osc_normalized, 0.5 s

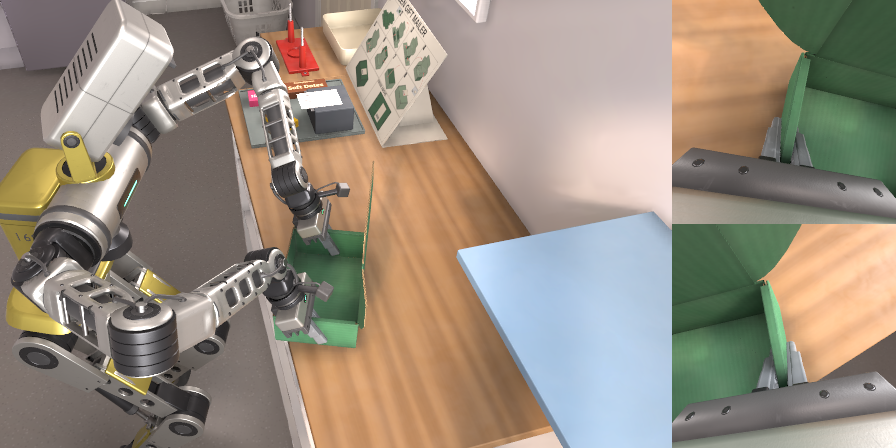R 494 -147 832, 47 -1 -88, -2 -100 0, 9. L 499 93 827, 45 -1 -89, -2 -100 0, 9. Base. Camera 567 -842 1817, -5 71 -70, 100 9 2

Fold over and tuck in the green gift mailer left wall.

[0.000, 0.000, 0.000, 0.000, 0.000, 0.000, 1.00, 0.001, -0.002, -0.011, 0.001, 0.004, 0.002, 0.55, 0.000, 0.000, 0.000]
